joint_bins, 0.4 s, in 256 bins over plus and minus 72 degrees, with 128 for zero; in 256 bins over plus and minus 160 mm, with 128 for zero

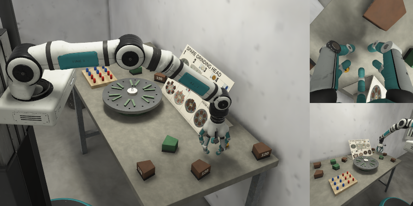R joints -8 77 49 0 53 -112, 756 96 65, 0 0 -100, -50 86 0, 58, tips 0 -37 147, 35 -12 146, 22 30 147, -22 30 146, -35 -11 147. Torso joints 822. Base. Camera 543 -1016 1082, -3 81 -58, 100 5 2

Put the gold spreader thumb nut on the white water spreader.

128 129 127 128 129 128 94 128 128 128 128 128 128 128 128 128 128 128 128 128 128 128 128 132 133 128
